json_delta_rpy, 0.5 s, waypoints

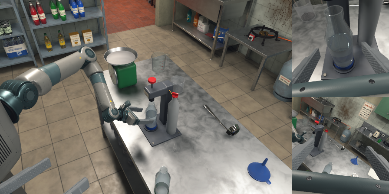R 485 -41 643, 29 93 -21, 94 -24 26, 128. L 454 659 136, 52 68 -52, 79 -62 -1, 104. Camera 746 -238 1112, -23 71 -66, 95 31 0

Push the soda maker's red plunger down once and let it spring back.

{"right": {"position": {"x": 0.1, "y": 0.0, "z": 0.0}, "rotation": {"roll": 0.0, "pitch": -0.1, "yaw": 0.0}}, "left": {"position": {"x": -40.7, "y": -40.4, "z": 123.8}, "rotation": {"roll": -5.1, "pitch": 6.7, "yaw": 2.5}, "grip": 0.46}}
